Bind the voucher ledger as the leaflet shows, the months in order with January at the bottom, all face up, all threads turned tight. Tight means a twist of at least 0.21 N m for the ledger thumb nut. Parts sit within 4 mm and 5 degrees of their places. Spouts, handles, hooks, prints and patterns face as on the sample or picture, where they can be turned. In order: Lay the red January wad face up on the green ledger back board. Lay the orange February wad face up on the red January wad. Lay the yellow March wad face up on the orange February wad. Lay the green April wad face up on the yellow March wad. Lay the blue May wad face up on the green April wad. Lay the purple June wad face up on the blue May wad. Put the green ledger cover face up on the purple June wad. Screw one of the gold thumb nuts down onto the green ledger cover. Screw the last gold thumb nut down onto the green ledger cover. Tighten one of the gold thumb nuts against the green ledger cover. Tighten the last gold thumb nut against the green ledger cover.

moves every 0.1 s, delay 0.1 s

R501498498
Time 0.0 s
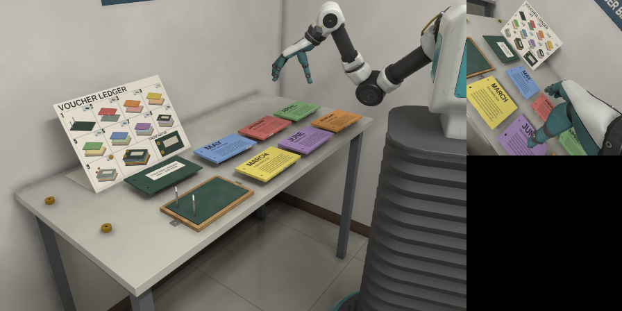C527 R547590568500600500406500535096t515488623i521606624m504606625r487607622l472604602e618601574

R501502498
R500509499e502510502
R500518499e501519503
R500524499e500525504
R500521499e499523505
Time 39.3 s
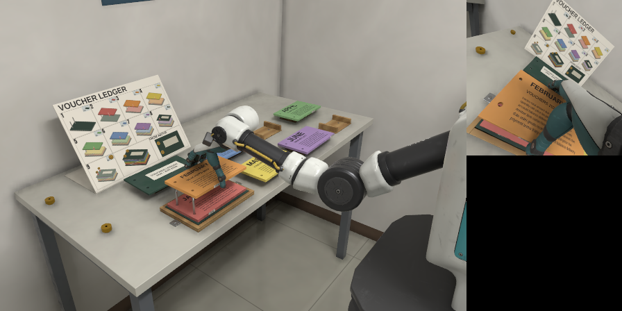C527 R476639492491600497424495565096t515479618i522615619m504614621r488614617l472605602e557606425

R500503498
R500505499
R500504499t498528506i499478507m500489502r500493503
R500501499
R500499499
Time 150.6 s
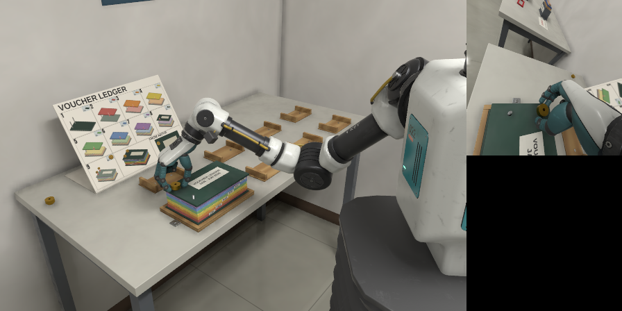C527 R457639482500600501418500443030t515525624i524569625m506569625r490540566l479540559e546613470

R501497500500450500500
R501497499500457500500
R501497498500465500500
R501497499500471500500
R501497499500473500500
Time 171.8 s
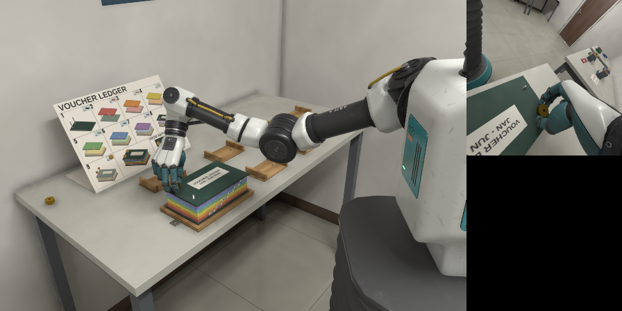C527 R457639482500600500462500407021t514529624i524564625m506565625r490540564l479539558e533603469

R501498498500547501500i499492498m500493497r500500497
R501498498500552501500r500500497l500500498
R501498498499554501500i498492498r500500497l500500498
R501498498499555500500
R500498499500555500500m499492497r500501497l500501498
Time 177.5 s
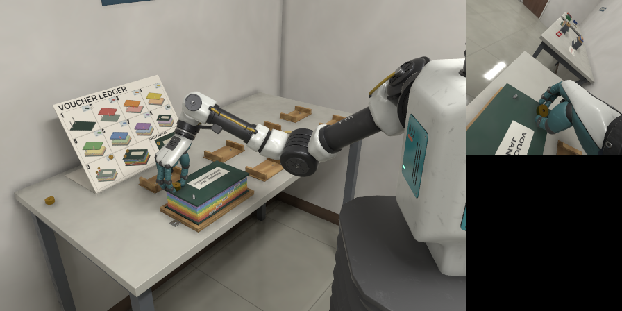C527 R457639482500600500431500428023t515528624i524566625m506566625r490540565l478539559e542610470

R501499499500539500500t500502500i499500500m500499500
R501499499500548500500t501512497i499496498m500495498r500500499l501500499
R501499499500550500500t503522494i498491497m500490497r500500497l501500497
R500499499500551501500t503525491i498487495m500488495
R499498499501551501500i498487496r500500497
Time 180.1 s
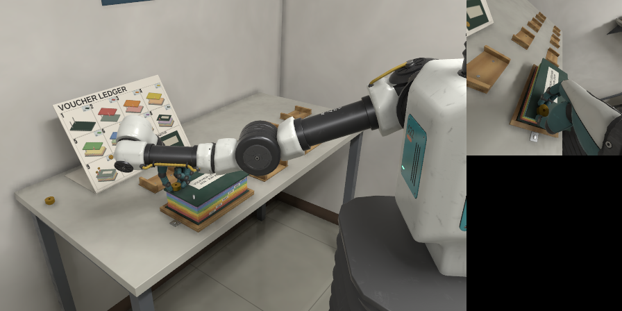C527 R456639483500600501577500563020t515529624i525562625m507565625r490543556l478542551e513590438

R502498498500480500500t500496500i500504500m500503500
R502498498500470500500m500503500
R502498498500463500500m500502500
R501498499500458500500t500499500i500502500r500499502l500499501
R501499499500453500500i499502500r500499504l501498503
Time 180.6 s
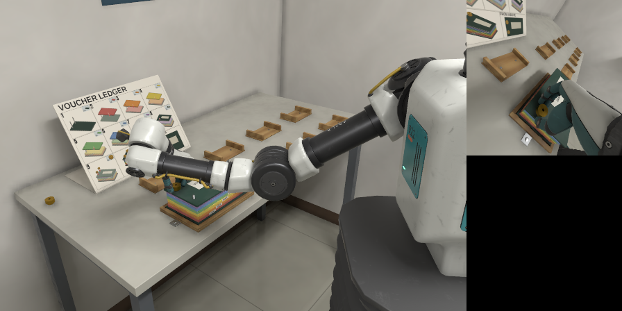C527 R457639482500600500534501594028t515525624i525566625m506569625r490542556l478542551e523608435

R501498499501450500500i499502500l501498506
R501498499501450500500i499502500m500501500r500499506l500500504
R501498499501452500500l500500502
R501498499501461500500r500499505l500500502
R501498499500478500500r500500502
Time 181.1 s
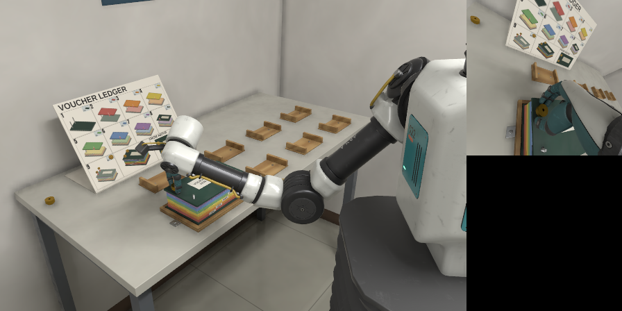C527 R457639482500600501453499588030t515524624i523569625m506569625r490541564l478540556e539623438

R500498499500492500500r500500502
Rl500500501
hold
Rl501500501
hold
Rt500504500i500497500m500496500l501499501
Rt500503500m500498500
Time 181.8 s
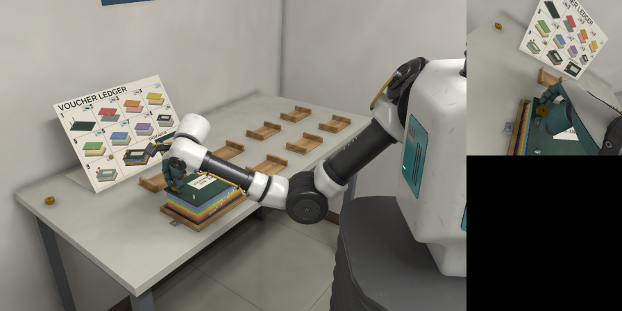C527 R457639482500600500447500585030t515524624i523569625m506569625r490541566l479540559e540623439

R502499499t500510498i500497500m500496499r500500499l500500499
Rt500499500i500497500m500496500r499500500l500500501
R502499499500501500500i500497500l500500501
R501499499t500501500i500500501m501500500r500500501
R501499498500503500500t501514497i499495499m500496498r500500498l500500498
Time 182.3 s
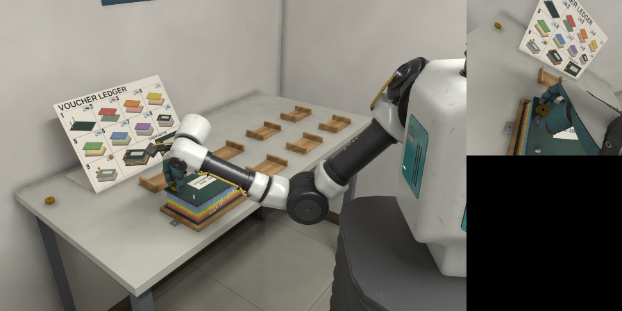C527 R457639483500600500448500585024t515526624i524565625m506565625r490540566l479539560e540623439

R501499498500518500500t502524493i499490497m500491496r500500497
R501499499500536500500t502526490i498487495m499488495l501500497
R500499499500547500500r500500497l501501497
R501499500500549500500t506526491i497487496m499486495r500500497
R502499500500550500500t509525491l500500498
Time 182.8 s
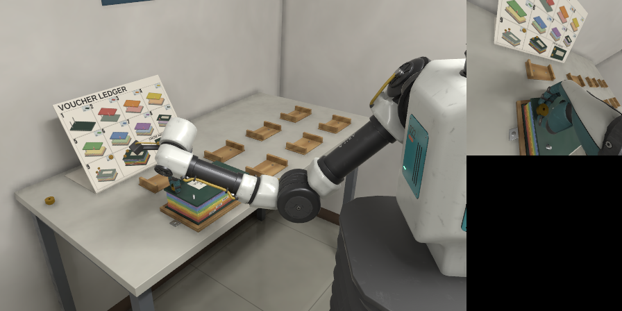C527 R456639482500600500505500600019t510531623i524564625m506565625r490540562l479540556e529615435

R502499500500550500500t510526491m500486494r500500497l500500498
R503499499500545500500
R503498499500539500500t510527490i498488496m499486494r500501497l500501498
R502499499500533500500
R502498499500522500500
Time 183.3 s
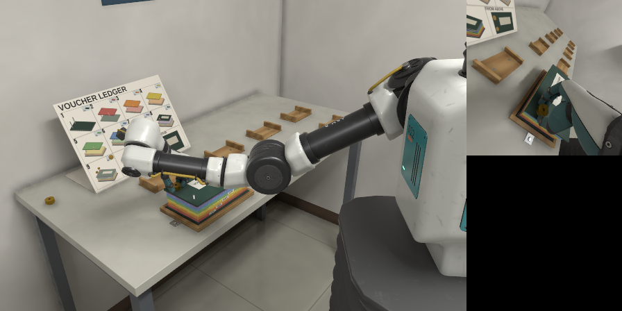C527 R456639482500600501568500573019t511530624i524563625m506564625r490541558l478541553e514593437

R503498499t511527490r500501498l500501498
hold
hold
Rt506516495i498493498m500493497
R502498499500496500500t500502500i500499500m500499500r500500501l500500501
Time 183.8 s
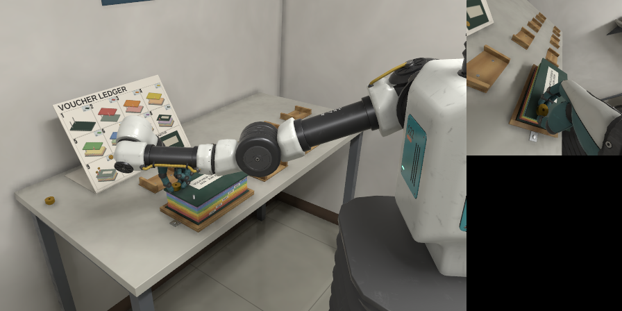C527 R457639482500600501577500564019t512530624i524563625m506564624r490542556l478542551e513590438

R502498499500484500500t500498500i500502500m500502500
R502498499500472501500t500497500i500504500m500504500
R502498498500464501500t500497500i500504500m500504500
R501498499500459500500m500502500
R500498499500458500500t500498500r500499501l500499501
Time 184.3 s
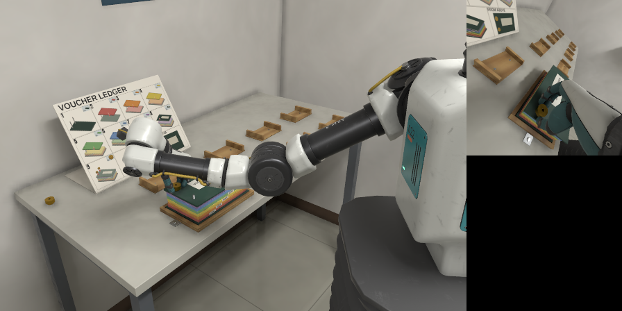C527 R457639482499600500545500590027t512525624i524567625m506568625r490542557l478542552e523608435

R501498499501459500500t502499500m500501500r500499504l500500502
R501498499501469500500i499501500l501498504
R501498499501484500500t502500500l500500503
R500498499500495500500t502500500r500500502l501498504
Rr500500502
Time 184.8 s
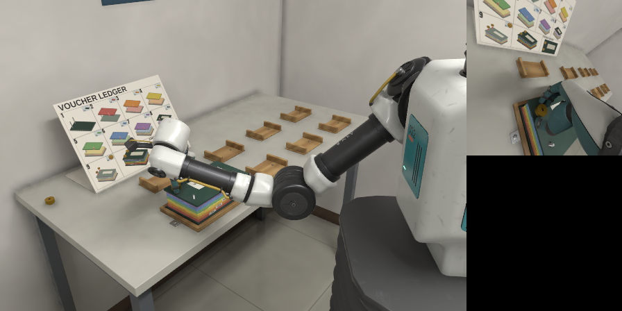C527 R457639482500600501494499600030t514524624i524569625m506569625r490541561l478540556e532617435

Rr500500502l501499503
Rr500500502
Rr500500502
Rt500507500i500493500m500494500r500500503l500500501
R501499499t500503500i500499500m500499500r500500502
R501499498t501512498i500495499m500495499r500500499l500500499
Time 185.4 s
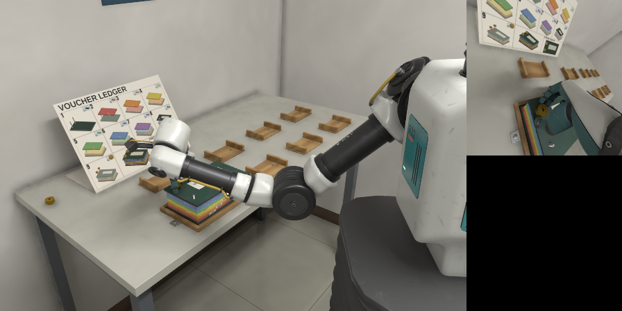C527 R457639482500600500494500600024t515527624i524566625m506566625r490540566l479539559e532617435

R501500498500501500500t500499500i501500500m500496500r499500500l501500500
Ri500501500m500499500
R501499499500501500500t500509498i499495499m500497499r500500499l500500499
R501499499500505500500t502521493i498490497m500492496r500500497l500500497
R501499499500519500500t502524492i498489497m500490496
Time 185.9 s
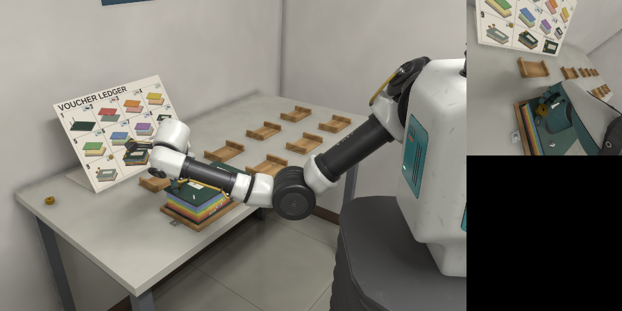C527 R457639482500600500496500600022t515528624i524565625m506565625r490540565l479539559e531616435

R501499499500533500500t502518494i499491497m500493497r500500497l501501497
R501499499500541500500m500492497r500500497
R502498499500543500500t506520493i498490497m499490496l501501498
R502498499500540500500t509522493i498489497m499487495r500501497l500500498
R502498499500536500500t511525491i497488496m499486494l500500498
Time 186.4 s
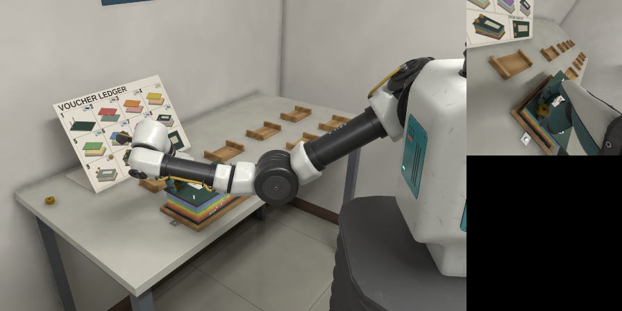C527 R456640482499600500554500584019t509531623i524564624m506566624r490540560l479540555e518600436

R503498499500528500500t512525491r500501497l500500498
Rt514525491i497490497l500501498
R503498498499505500500t514526491r500501498
hold
Rt514526490i497488496m500487495r500501499l500501499
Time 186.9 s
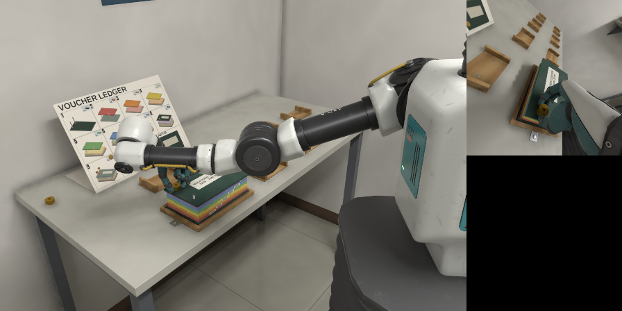C527 R456639482500600500578500563018t510531623i525563625m506565624r490542557l478541552e512589438

Rt510520493i498491497m500490496
R503498499500499500500t503507498i499497499m500497499
R502498499500496500500t499499500i500501500m499501500r500499500l500499501
R502496499500488500500t499497500i500503500m499503500
R502492499500478501500t500496500i500505500m500505500
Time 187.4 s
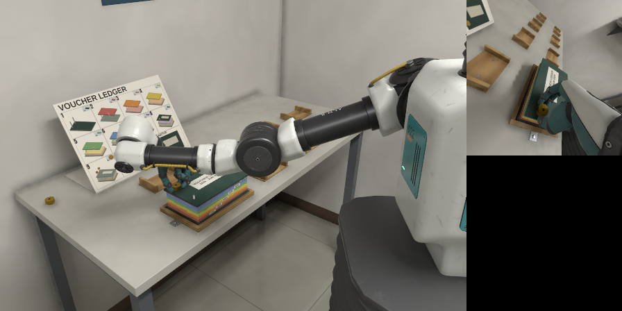C527 R457639482500600500573500569023t510528624i525565625m506566624r490541556l478541552e514593437

R502483499500469501500t502488500i500513500m500512500r500498503l500500502
R502477501500464500500t504488500i499510500m500508500r500499506l501497503
R503477511501463500500t504493500m500505500r500500505l501499505
R505483523501464500500i499501500r500500504
R507490536501464500500m500500501l500500503
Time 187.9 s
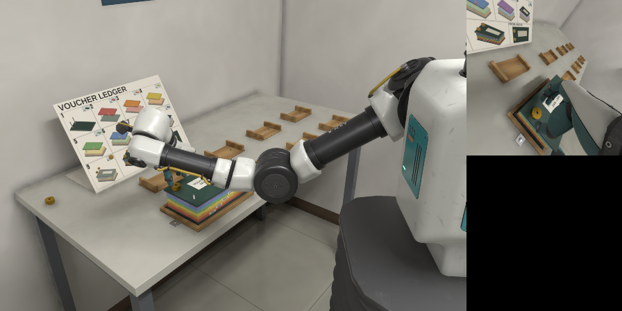C527 R458631485499600500527500596044t514517624i524576625m506576624r490540562l478539556e525610438

R509496545500465500500r500500502l501499502
R510499549500465500500t501500501r500500502l500500502
R510498548501466500500r500500502
R509498544501468500500r500500502l500500501
R508498540500471500500
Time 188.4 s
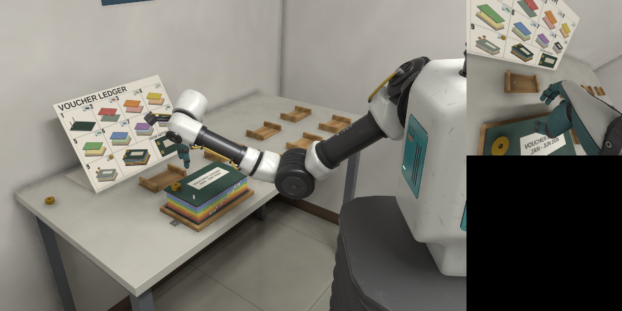C527 R462630509500600500465500594044t515517625i524576625m506576625r490540565l478539559e541615461

R506498531500477500500
R505498520500485501500
R503498509500493501500
hold
hold
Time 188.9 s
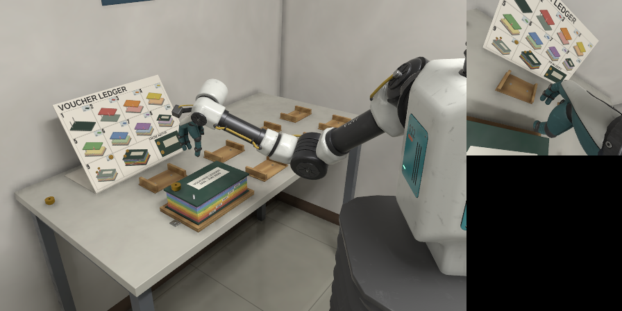C527 R465630521499600500439500579044t515517625i524576625m506576625r490540566l479539559e549613473

hold
hold
hold
B504498505
B512493514
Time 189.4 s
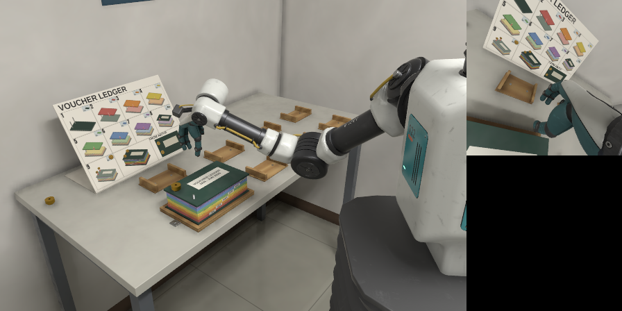C527 R464630521499600500439500579044t515517625i524576625m506576625r490540566l479539559e548613473

B521488524
B529484532
B535480540
B540478545
R500498498 B544476550
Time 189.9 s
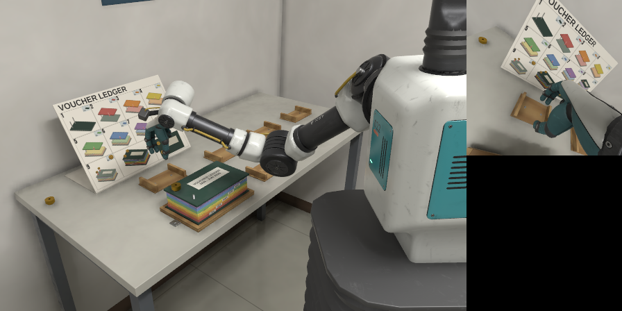C527 R431630515499600500429500570044t515517625i524576625m506576625r490540566l479539559e521613477

B546475552
B545476552
B544477549
B540478545
B535481540
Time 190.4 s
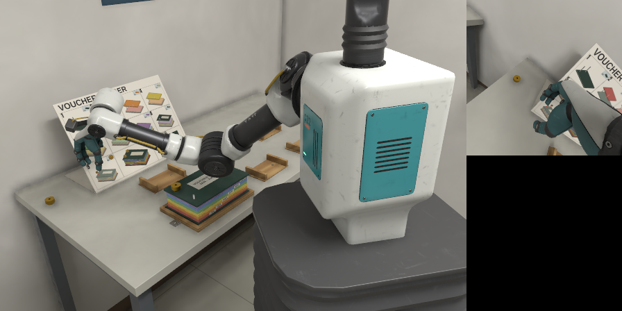C527 R385630497500600500417500556044t515517625i524576625m506576625r490540566l479539559e481613477

B528485533
B521488524
B512492515
hold
hold
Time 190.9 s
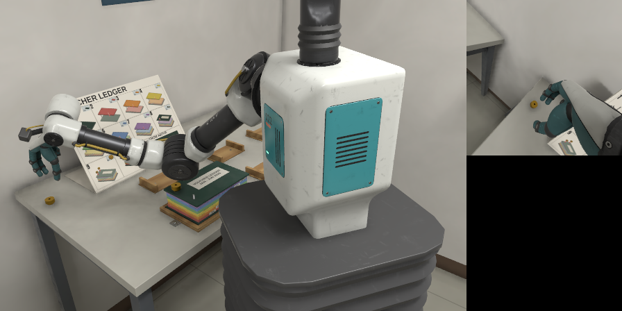C527 R368630487500600500413500549044t515517625i524576625m506576625r490540566l479539559e465613475

hold
hold
hold
hold
hold
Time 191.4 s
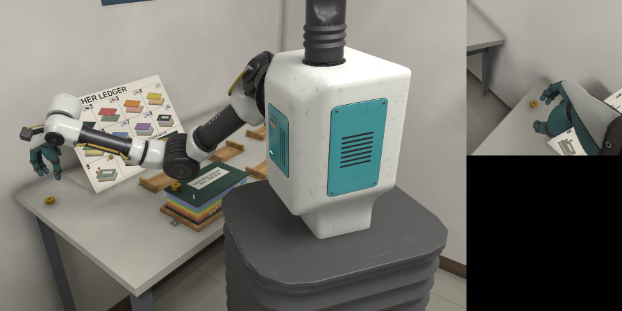C527 R368630487500600500413500549044t515517625i524576625m506576625r490540566l479539559e464613475

hold
R500508501
R496520504
R490530509
R484530514501499500500
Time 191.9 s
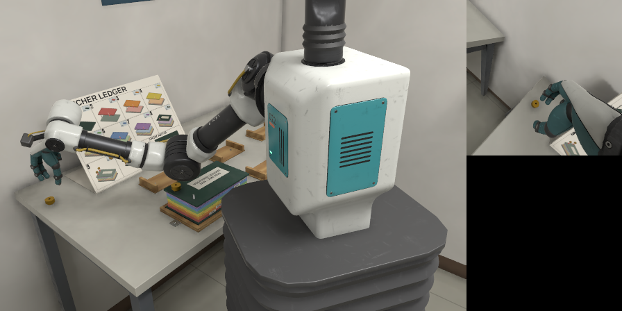C527 R366638489500600500413500549044t515517625i524576625m506576625r490540566l479539559e465614474

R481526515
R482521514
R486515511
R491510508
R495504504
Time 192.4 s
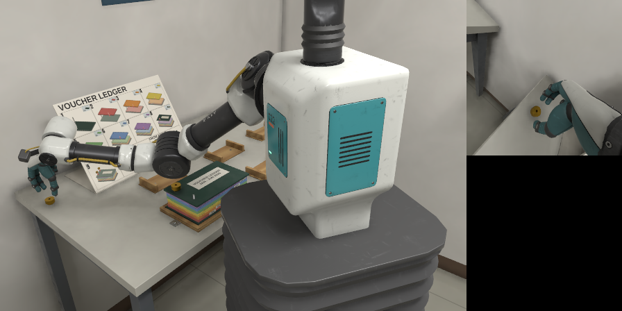C527 R357650497500600500412500548044t515517625i524576625m506576625r490540566l479539559e459609471

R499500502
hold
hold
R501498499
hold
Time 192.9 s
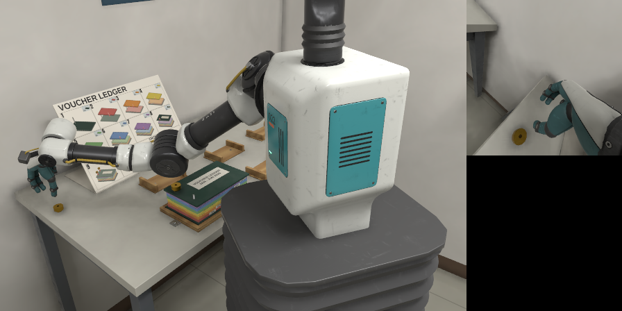C527 R357650497500600500412500548044t515517625i524576625m506576625r490540566l479539559e458608471

hold
hold
R509497493
R516497487
R522498483499500500500
R523498482
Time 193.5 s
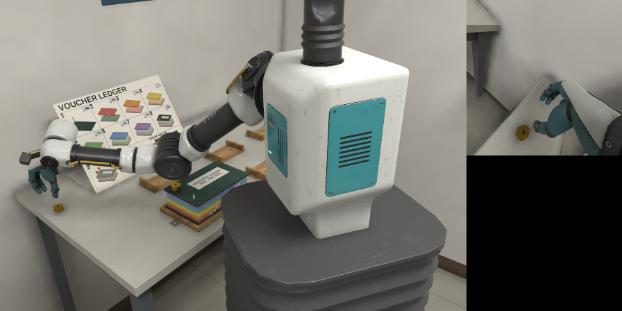C527 R361650494500600500412499548044t515517625i524576625m506576625r490540566l479539559e463613472

R521498483
R516498487
R509498492500500499500
hold
R501498499
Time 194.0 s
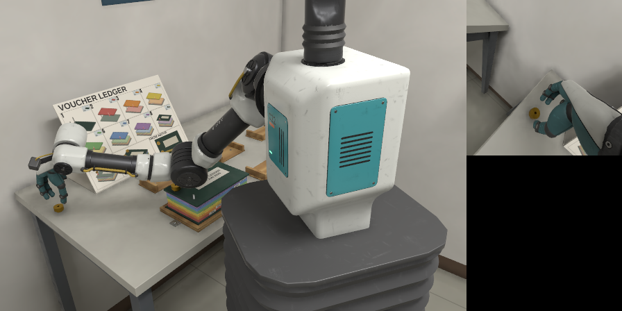C527 R368650487500600500413500548044t515517625i524576625m506576625r490540566l479539559e469618472

hold
hold
R501507499
R501517499
R501520499
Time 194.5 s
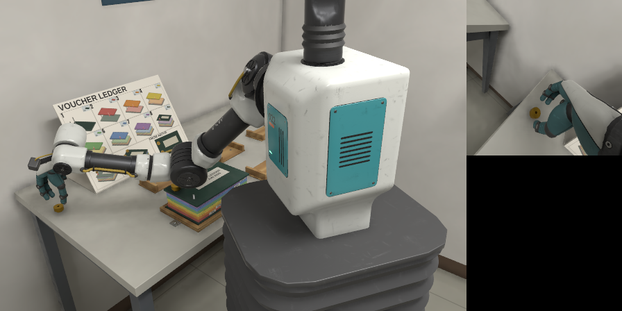C527 R368652487501600500413501548044t515517625i524576625m506576625r490540566l479539559e469619471

R501515500
R501507500
hold
hold
hold
hold
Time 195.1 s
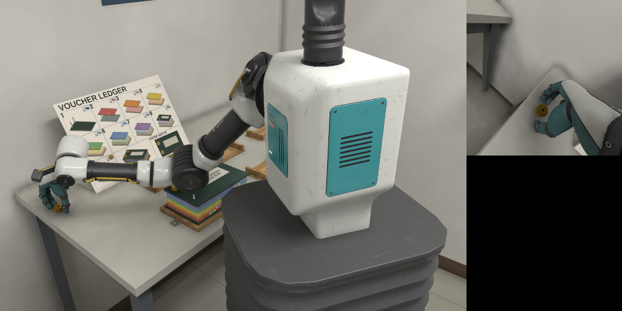C527 R368658487500600500413501548044t515517625i524576625m506576625r490540566l479539559e470619471

hold
R500497499
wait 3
Rt500513500i500489501m500488500
hold
Rt500513500i500488500m500487500
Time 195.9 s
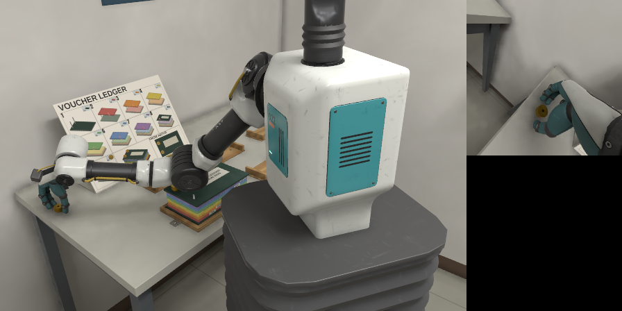C527 R368658487500600500413501548033t515523625i524571626m506570626r490540566l479539559e469619470

Rt500503499i499498499m500499499
Rt500508497i499496498m500496498r500500498l500500499
Rt501515495i499494498m500494497r500500497l501500497
Rt501511497i500495499m500494498
Rr500500497l501501497
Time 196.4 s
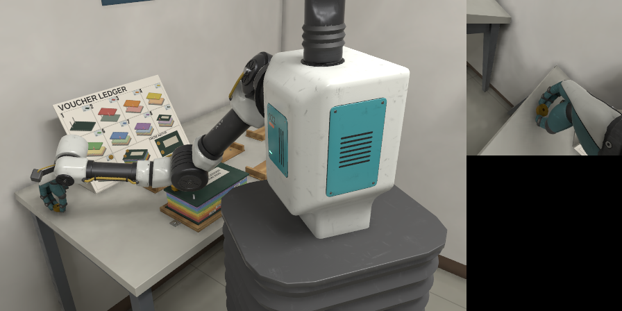C527 R368658487500600500413501548020t515530624i524565625m506565625r491540564l479539558e469619470

R502493499i499495499m500494498r500500497l501501497
R502484499
R504474497r500500497l500500498
R510467493
R518465486r499501497l500500498
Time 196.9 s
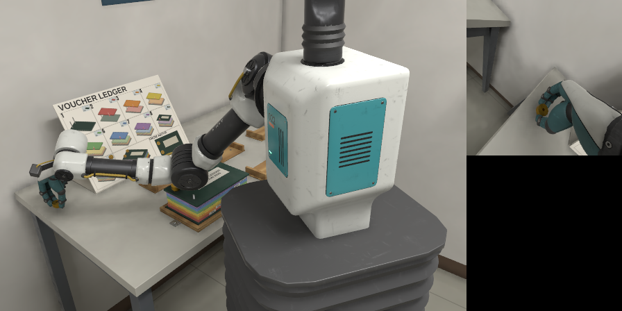C527 R369651486500600500413500548020t515529624i524565625m506565625r491540560l479540554e470619472

R524466479500498500500t500512497i499494498m500493497l500501498
R523470476500491500500t501514496i499493498
R516477475500480500500t501515496m500492497r500501499l500501499
R507484477500472500500l500501499
R501490481500469499500r500501499
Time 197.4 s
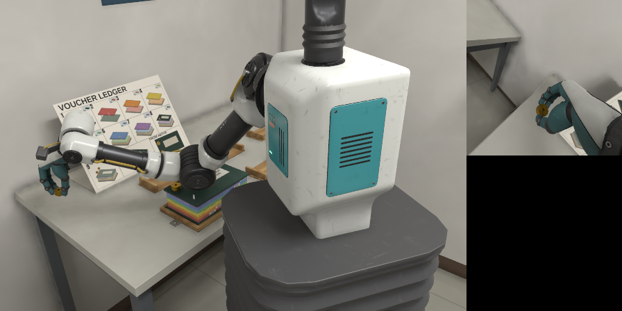C527 R378637475499600500405499531020t515529624i524564625m506565625r490541557l479541552e475621476

R497493483500468500500r500501499
R495494485500468500500
R495494484500467500500
R495494485499467500500
R496494485499468500500
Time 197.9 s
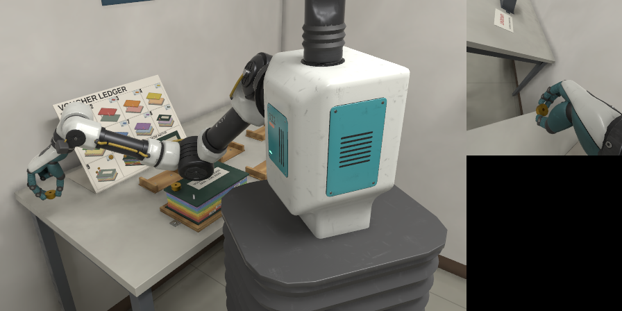C527 R375634466500600500405500468020t515530624i524564625m506565625r490542556l478542551e471615481

R496494485500468500500
R496494484500468501500
R495494484500468501500
R496495485500468500500
R496494485500468500500
